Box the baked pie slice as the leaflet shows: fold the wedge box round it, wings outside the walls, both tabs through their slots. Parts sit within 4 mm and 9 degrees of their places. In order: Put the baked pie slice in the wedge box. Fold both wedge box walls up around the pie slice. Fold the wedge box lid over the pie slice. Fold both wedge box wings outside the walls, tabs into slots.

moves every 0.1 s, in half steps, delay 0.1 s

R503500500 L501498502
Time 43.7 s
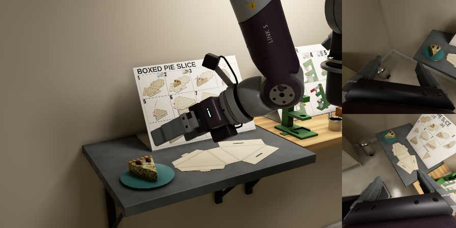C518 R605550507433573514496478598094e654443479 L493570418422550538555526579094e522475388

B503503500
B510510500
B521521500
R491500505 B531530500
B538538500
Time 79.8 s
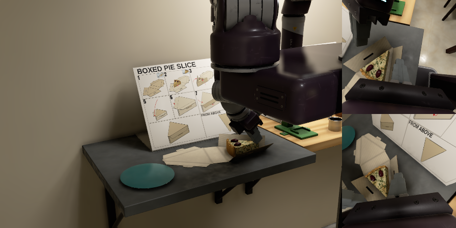C518 R556617557438578508519505598012e596503542 L559618529546580538549512414000e532503504

R577512449504472502540 L389494499516504528500
R569532448504472502540 L388498503516504531500
R549550456501474502515 L389500504514504532500e439494489
R529558466501478502500 L387502506513504531500
R510550478501482502500 L386504507513504531500
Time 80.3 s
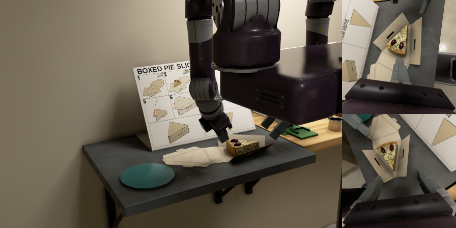C518 R574621547437577496496501600094e612508544 L532616529528584547540535415000e515499500

R500536487503488500500 L387504508513502531500
R498518494 L389506507511502532500
L387508508510504534500
R500498497500500500500 L390512509508504535500
L391516507507502533500
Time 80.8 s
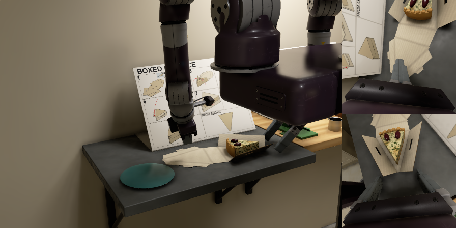C518 R575630544436577491486500599094e613516545 L503618531507583555525552418000e501501495

L397520508507502530500
L408524509506502529500
L435526507505502525500
L461526504503500519500
L482516500
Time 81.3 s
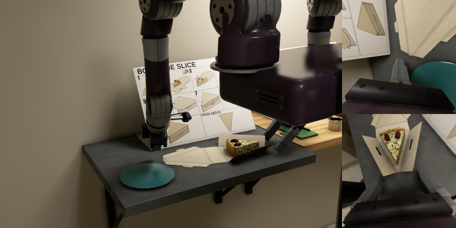C518 R575630544436577491486500599094e613516545 L479624534489579560508561421000e492510490

L494506499
hold
hold
L500498497
hold
hold
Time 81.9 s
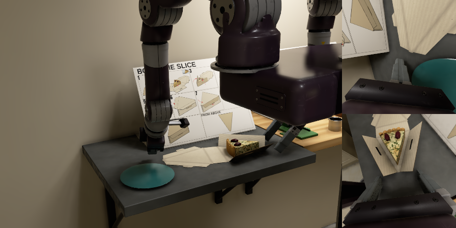C518 R575630544436577491486500599094e613516545 L477626534485579560506561421000e491513490

hold
L502498499
hold
hold
L502498499
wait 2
R491500495500498500500 L502502499
R479502494
R472502495500498500500 L502504496
R472500495500498500490 L502504496
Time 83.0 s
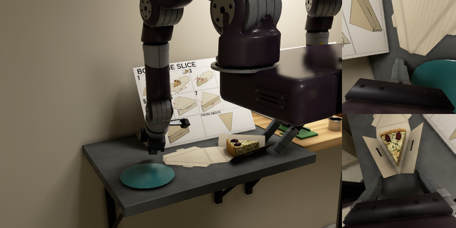C518 R573630544436577490485500599094e611517545 L477627534485579560506561421000e492513491

R481498495 L502504496
R489496496500500500482 L503502497
L503502497
R499496498501500502492 L503502497
L502504496
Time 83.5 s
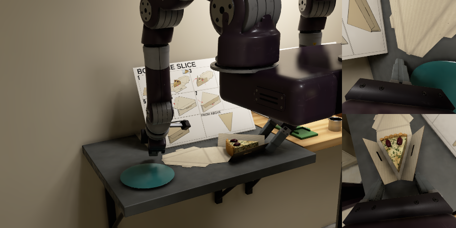C518 R569630543437577490485500599076e607517545 L478628534485579560506561421000e492514491

R502496499500500500490
R502496499500500500490 L500502497
R500496497500500500494 L502504499
L503504497
R500498497500500500490 L503502497
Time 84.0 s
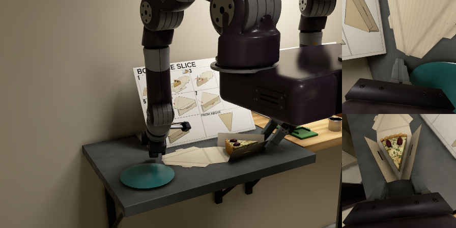C518 R569629543436576490485500599053e607516545 L478629533485578560506561421000e492515491

L502502496
R500498497500500500492 L502504496
L502504496
R500498497500500500493 L503504497
L503502497
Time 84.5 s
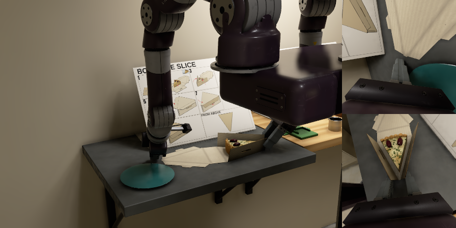C518 R569629543436577490485500599035e607516545 L479631533485579560506561421000e492517491

R500498500500500500492 L503502497
R500500500 L500502497
R500500497500500500494 L500502497
R500500497 L500502497
L502504499500498500500
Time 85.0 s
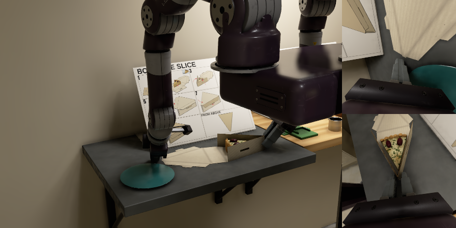C518 R569629543436577490485500599017e607516545 L479632533485579560506561421000e492518491

hold
L502504499500500500500
hold
hold
L502494499
L503482497499500498500
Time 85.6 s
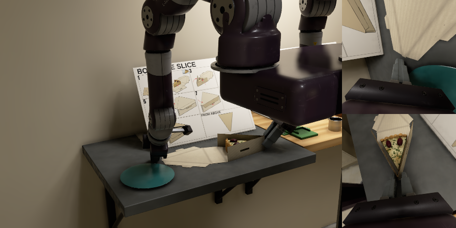C518 R569629543436576490485500599017e607516545 L479632533484578560506562422000e493518491

L511458501494502492500
L526440499487506482500
L549434503482508476500
L572440505477508472500
L589450509476508471500
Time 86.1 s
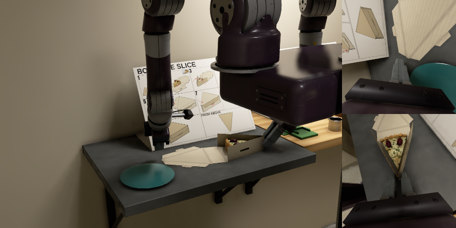C518 R569629543436576490485500599017e607516545 L487620533497585553511553416000e495501493

L596458511476508471500
L601468512474508469500
L603476511476508468500
L604484509476508468500
L606490508474508469500
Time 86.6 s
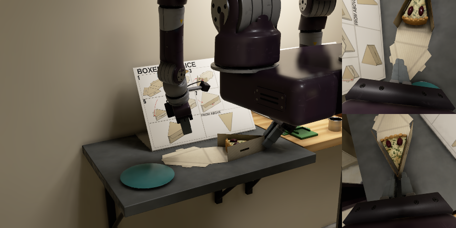C518 R569629543436576490485500599017e607516545 L509611537521591535516532407000e503492500

L607496507474508472500
L606502508474508472500
L604510509474508472500
L602518506473508473500
L593530505482506481500
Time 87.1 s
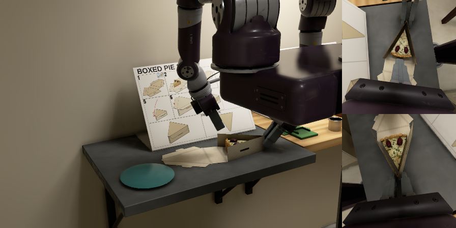C518 R569629543436576490485500599017e607516545 L539612540547588509513503401000e518499509

L580540509491502489500
L558542507498500494500
L537538503
L516528500
L506520498
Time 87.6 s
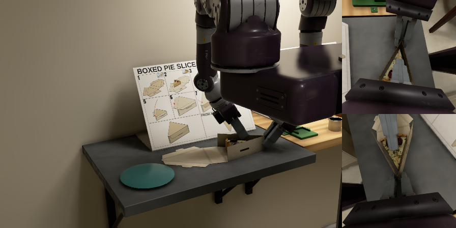C518 R569629543436576490485500599017e607516545 L554621542553585502511495401000e525509511

L500512497
R500500497502500499496 L499508498
R500500497502500499490 L499506498500500500500
R499500498500500500500
hold
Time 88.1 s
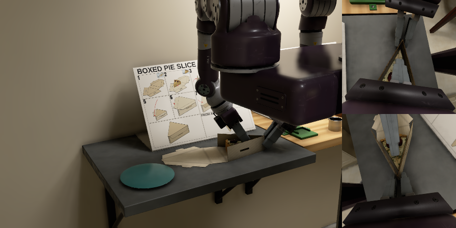C518 R569629543437577490485500599015e607516544 L555624542553585503511496401000e526513511

hold
L500500497
hold
R499498498 L499498498
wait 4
L499500498
L497502497
hold
hold
hold
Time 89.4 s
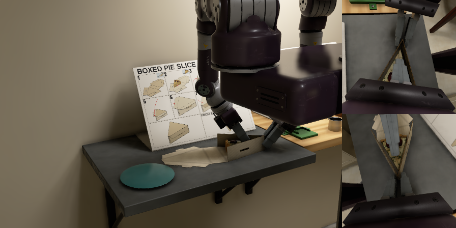C518 R569629543436577490485500599015e607516545 L555624542553585502511496401000e526513511

L497502497
L499502496
L499502493
hold
L499502490
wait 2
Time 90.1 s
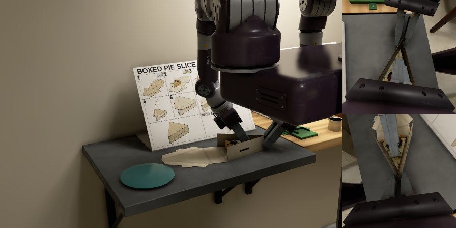C518 R569629543436577490485500599015e607516545 L555625542553585503512496401000e526513511

hold
L501500494
L501500492
hold
L501500492
L501500492
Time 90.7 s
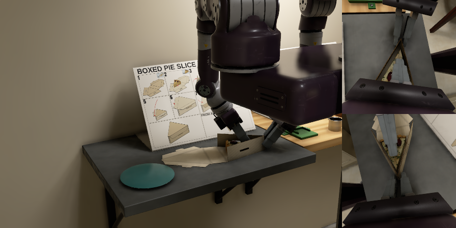C518 R569629543436577490485500599015e607516545 L555625541553585503512496401000e526512511

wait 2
L501502494
hold
L499502496
L497502497
L495500497
hold
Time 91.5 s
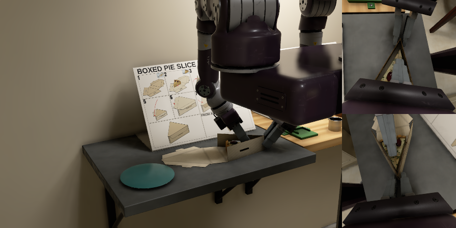C518 R569629543436577490485500599015e607516545 L555625541553585503511496401000e526512511

L495500497
hold
hold
hold
L500488497
L496474495
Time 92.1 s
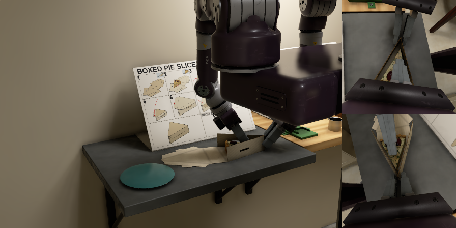C518 R569629543436577490485500599015e607516545 L554624541553585502512496401000e525512511

L479456494
L455448490501500502500
L430452488508498506500
L410464486513496513500
L400478487518496519500
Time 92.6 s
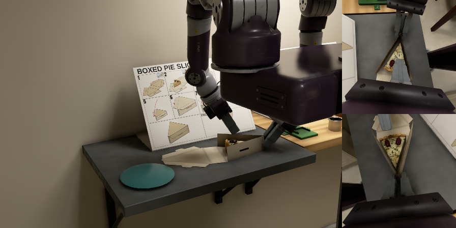C518 R569629543436576490485500599015e607516545 L543614539550586507513500401000e520502510

L399488488523494525500
L400496490526494528500
L399502488526494528500
L398508487523494528500
L396512485524492529500
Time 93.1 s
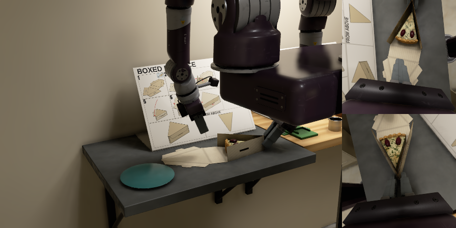C518 R569629543436577490485500599015e607516545 L517612537531591528516524404000e507493504

L396516485524492529500
L400520487523492530500e460526468
L402526488523492530500
L404536489523492530500
L414544491523492530500
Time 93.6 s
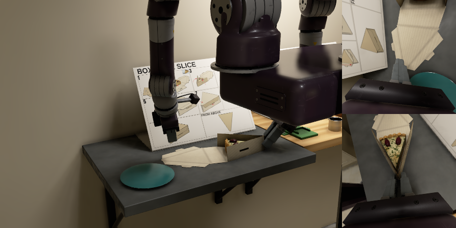C518 R569629543436577490485500599015e607516545 L492618534506588548513547413000e496498495

L427550491522492529500
L450548493516494526500
L473542496511494519500
L489530499507496512500
L497518500
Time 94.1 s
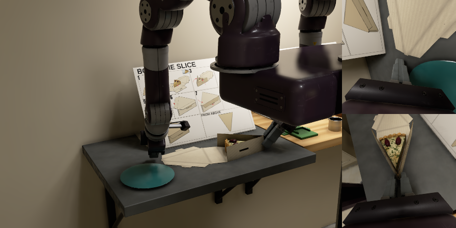C518 R569629543437577490485500599014e607516545 L478630533486579559506560421000e492515490

L499512498
L500508497
L500506497
hold
hold
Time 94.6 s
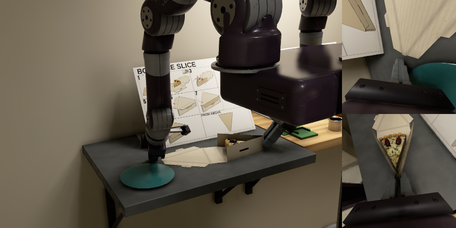C518 R569629543436577490485500599014e607516545 L478632533485578561505562422000e492518489

L508506501
L517504502
L520506502
L520506502
L520504502
L520504502
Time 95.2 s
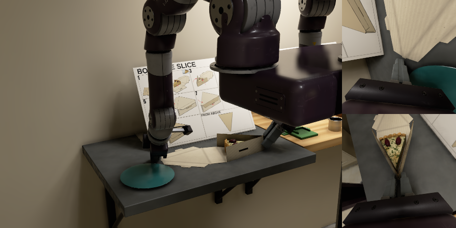C518 R568629543437577490485500599014e607516545 L479632533484578560506562422000e494518490

L514502501
L508498501
L507494499
L506490498
L506484498500502497500
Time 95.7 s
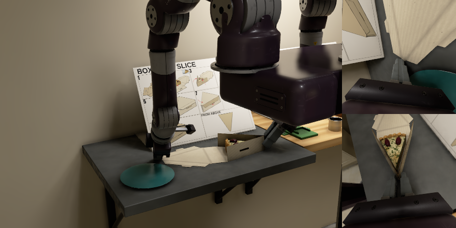C518 R569629543437577490485500599014e607516545 L481631534484578560505561421000e495517491

L506478498502502493500
L506474498503498482500
L506472498504494468500
L507472496503494461500
L507474496502494462500
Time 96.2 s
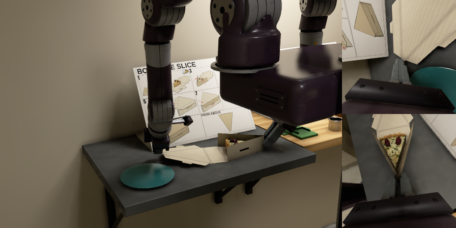C518 R569629543436577490485500599014e608516545 L482626534493579561514562423000e492512490

L507474496502494462500
L509474498501494460500
L509474498501494460500
L510474499499494462500
L513474500498494460500
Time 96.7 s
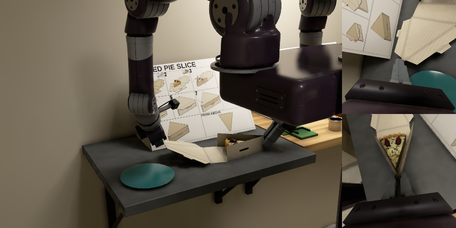C518 R569629543437577490485500599014e607516545 L483619534516576562539553425000e483507487

L513476500498494460500
L514482504499496462500
L515488508498496463500
L518494509493498467500
L519496507487502472500
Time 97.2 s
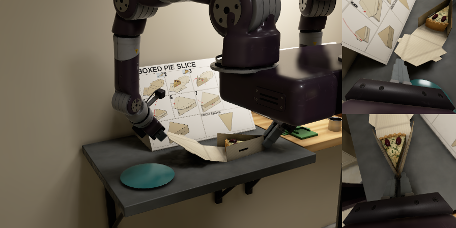C518 R569629543437577490485500599014e607516545 L487614535541567562559532426000e477509486

L521498506483510480500
L517500504483514489500
L510500502
hold
L503498497500500500500
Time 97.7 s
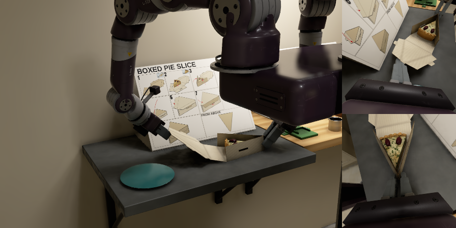C518 R569629543437577490485500599014e607516545 L491614537553568550557515419000e478511488

hold
hold
L513476503501508502500
L526454507501516504500
L543442514504522505500
